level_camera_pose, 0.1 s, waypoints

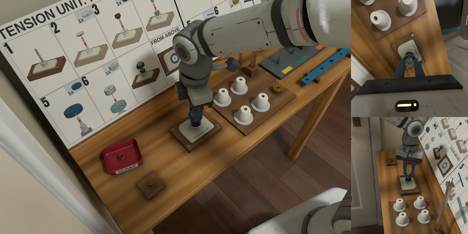R 20 585 452, 1 100 0, 29 -1 -96, 23. Camera 676, -4 80 60, 100 6 0
R505646363501600500529499404023

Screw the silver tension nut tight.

R505646363501600499530499404049
